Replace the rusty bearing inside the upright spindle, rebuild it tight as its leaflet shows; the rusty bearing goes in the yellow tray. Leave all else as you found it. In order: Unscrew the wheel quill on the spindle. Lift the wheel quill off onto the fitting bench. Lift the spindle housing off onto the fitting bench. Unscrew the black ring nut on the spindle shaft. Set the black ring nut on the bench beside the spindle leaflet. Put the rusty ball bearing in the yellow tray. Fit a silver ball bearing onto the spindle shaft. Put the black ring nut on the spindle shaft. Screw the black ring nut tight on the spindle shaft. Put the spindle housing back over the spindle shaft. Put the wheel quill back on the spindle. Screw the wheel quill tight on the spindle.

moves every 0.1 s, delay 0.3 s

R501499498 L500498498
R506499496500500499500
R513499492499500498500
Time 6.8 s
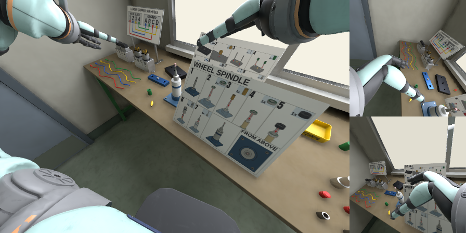C551 R519519315428550549560507580081t513490603i518589604m503590605e604499245 L446530351552557563584478450081t513510603i518411604m503411605e380526283 E521543

R522500487498500496500
R532500483497500495500
R539501479496499494500
R543502478496499492500
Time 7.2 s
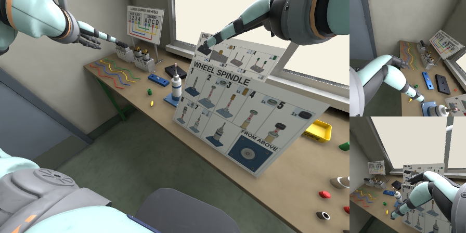C551 R524520312430553548560506580081t513490603i518589604m503590605e608500241 L446530351553557563584478450081t513510603i518411604m503411605e381527283 E521543

R545502477495500492500
R544502477495500492500
R544502477495499492500
R544502477495499492500
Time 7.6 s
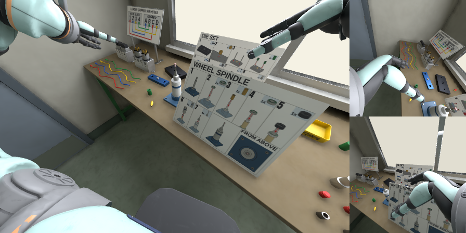C551 R542521303436563544560505580081t513490603i518589604m503590605e617504224 L446530351553557563584478450081t513510603i518411604m503411605e380527283 E521543

R545502477495500492500
R545502477495500492500
R544502477495500492500
R544502478495499491500
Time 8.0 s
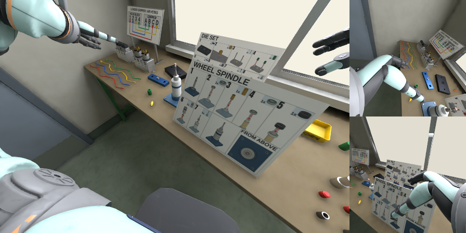C551 R562523293443572539560503580081t513490603i518589604m503590605e623511205 L446530351553557563584478450081t513510603i518411604m503411605e380527283 E521543

R544502478495499491500
R544502477496500492500 L500499499
R542501478496500493500
R537501481496500493500
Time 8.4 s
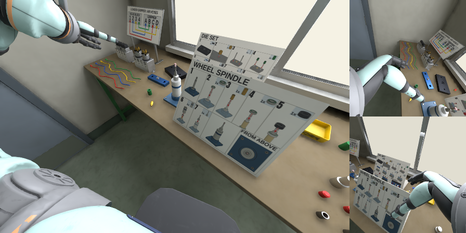C551 R582525283452581534559502581081t513490603i518589604m503590605e622518189 L446530351552557563584478450081t513510603i518411604m503411605e380527283 E521543

R529501485496500494500
R520500489497500495500e500507494
R511500494e501505498
R504499498
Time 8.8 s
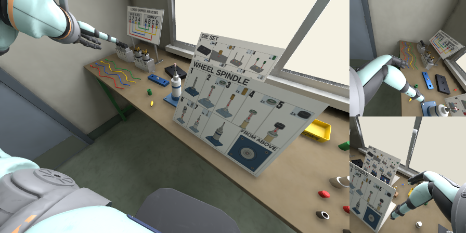C551 R598526275460587529559500581081t513490603i518589604m503590605e620522179 L446530351552557563584478450081t513510603i518411604m503411605e380526283 E521543

hold
hold
hold
hold
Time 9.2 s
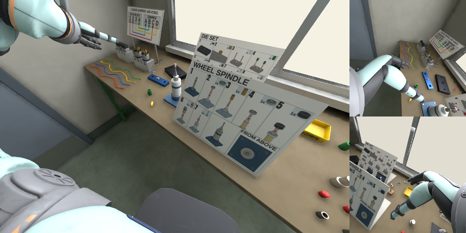C551 R601526273462588528559500581081t513490603i518589604m503590605e620524178 L446531351552557563584478450081t513510603i518411604m503411605e380526283 E521543

R499498498
R499497498
hold
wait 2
B501502499
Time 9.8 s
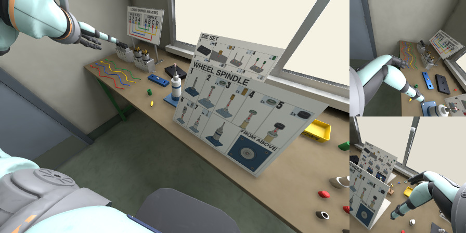C551 R601526273462588528559500581081t513490603i518589604m503590605e620524178 L446530351552557563584478450081t513510603i518411604m503411605e380526283 E521543

B502508498
B505515495
B508523492
B510531490
B512538489
